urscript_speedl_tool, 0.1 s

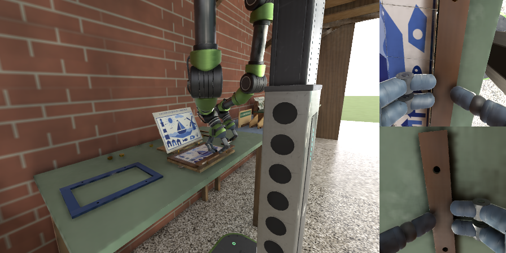R 258 352 1137, 0 100 -1, -76 1 65, 15, tips 0 -16 128, 12 16 131, -12 16 131. L 131 318 825, 0 100 -2, 75 -1 -66, 15, tips 0 16 129, 12 -16 131, -12 -16 131. Base. Camera 358, -1 21 98, 100 3 0

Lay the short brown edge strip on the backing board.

speedl(in_tool([0.000, 0.000, 0.000, 0.00, 0.00, 0.00]), a=5) # right
rq_move(254) # right
set_thumb([0.000, 0.000, 0.000]) # right
set_index([0.000, 0.000, 0.000]) # right
set_middle([0.000, 0.000, 0.000]) # right
speedl(in_tool([0.001, 0.000, 0.044, 0.00, 0.00, 0.00]), a=5) # left
rq_move(254) # left
set_thumb([0.000, 0.000, 0.000]) # left
set_index([0.000, 0.000, 0.000]) # left
set_middle([0.000, 0.000, 0.000]) # left
set_base([0.000, 0.000, 0.00])
